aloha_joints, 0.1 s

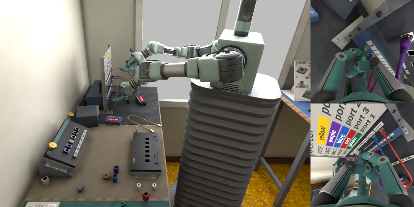R joints 57 40 -56 94 78 -49 -165, 670 -131 227, 63 59 -51, -38 -33 -86, 15, tips 0 28 100, 8 4 147, -9 5 147. L joints 75 -8 -115 57 62 -90 -49, 677 -2 69, 72 33 -62, 62 11 78, 16, tips 0 -28 101, 9 -5 147, -9 -4 147. Torso joints 475. Base. Camera 41 1024 697, 29 -83 -48, -93 -35 5
[1.313, -0.131, -2.011, 1.000, 1.075, -1.569, -0.856, 0.11, 0.000, -0.028, 0.101, 0.009, -0.005, 0.147, -0.009, -0.004, 0.147, 1.001, 0.706, -0.975, 1.635, 1.364, -0.860, -2.887, 0.11, 0.000, 0.028, 0.100, 0.008, 0.004, 0.147, -0.009, 0.005, 0.147, 0.475, 0.000, 0.000, 0.000]

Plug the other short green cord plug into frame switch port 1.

[1.315, -0.134, -2.005, 0.955, 1.079, -1.545, -0.889, 0.01, 0.000, -0.028, 0.101, 0.001, -0.002, 0.143, 0.000, -0.002, 0.142, 1.003, 0.704, -0.976, 1.632, 1.366, -0.861, -2.889, 0.13, 0.000, 0.028, 0.099, -0.011, 0.003, 0.136, 0.011, 0.003, 0.136, 0.475, 0.000, 0.000, 0.000]
